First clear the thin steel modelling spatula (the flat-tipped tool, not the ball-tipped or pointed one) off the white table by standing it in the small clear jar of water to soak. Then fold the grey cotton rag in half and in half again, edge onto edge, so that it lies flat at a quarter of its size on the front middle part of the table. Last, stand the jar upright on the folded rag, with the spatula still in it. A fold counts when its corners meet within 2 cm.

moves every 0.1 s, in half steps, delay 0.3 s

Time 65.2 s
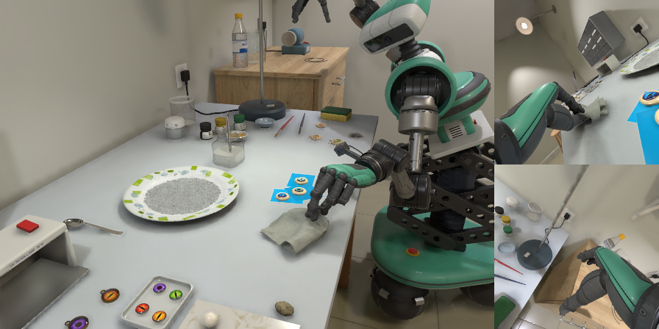C524 R555522603500600500407500538096t515488623i521606624m504606625r487607622l472604602e617522653 L527597402444571456556571543000t514463625i523451625m508450626r490457556l478458551e611631483

L519502507500508502500
L524502510499510504500
L530504511497512505500
L531504513497512505500
L531504513497512507500
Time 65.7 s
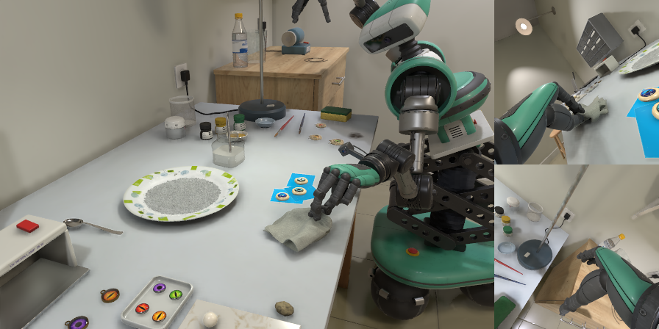C524 R555522603500600500407500538096t515488623i521606624m504606625r487607622l472604602e617522653 L529597403443570458557571542000t514463625i523451625m508450626r490457556l478458551e613631483

L531504513495512507500
L528504512495512507500
L526502510497512507500
L519502507497510507500
L515502504
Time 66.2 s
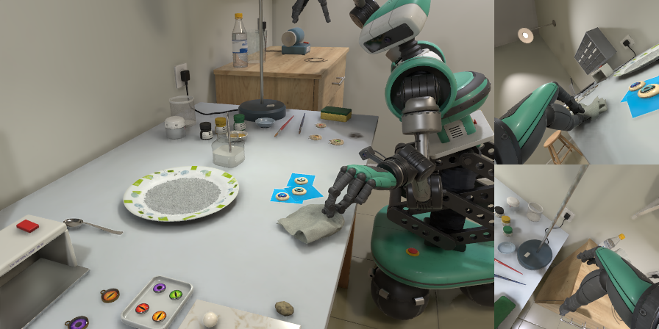C524 R555522603500600500407500538096t515488623i521606624m504606625r487607622l472604602e617522653 L536598407435566462557575533000t514463625i523451625m508450626r490457556l478458551e622634486

L506500501498502502500
hold
hold
L500496500502500498500
L500494500503500493500t503483493i499505498m497505496r500501502l500501501
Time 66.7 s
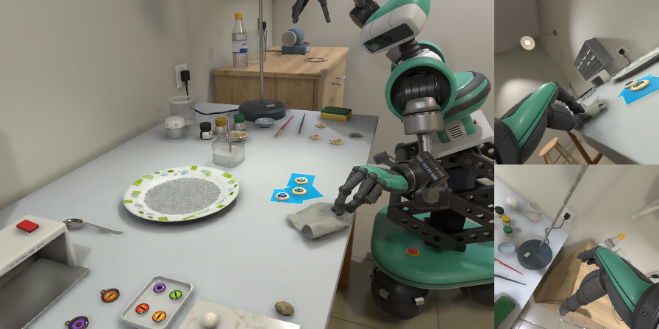C524 R555522603500600500407500538096t515488623i521606624m504606625r487607622l472604602e617522653 L540598409430562465556578528000t514463625i523451625m508450626r490457556l478458551e626635488

L500490500505500491500t502499498i501492501m499493499r500502506l501501503
L500490500505500491500t501510499i501484501m499484499r500502505l501502507
L507494503t501512500i501481501m500483500r500502507l500501505
L513498506t500512501i501483499r500501505
L524500512t500505501i500492499m499495501l500500502
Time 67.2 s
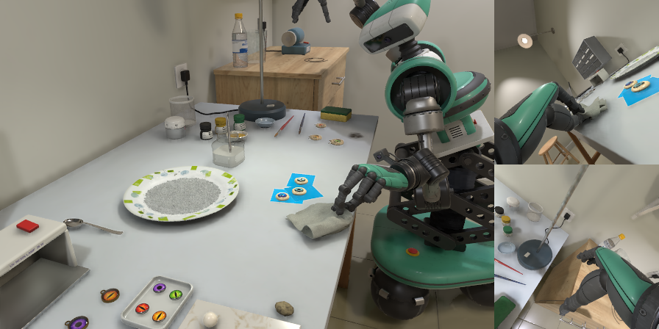C524 R555522603500600500407500538096t515488623i521606624m504606625r487607622l472604602e617522653 L540598408432565466558576529000t514463625i523451625m507449625r490458558l478459552e626633486

L531498515t500501500i500498499m500499500r500500502
L533492517502500498500
L531480515503500493500i500501500m500501500l500500501
L520466511508498487500
L507452505511494482500
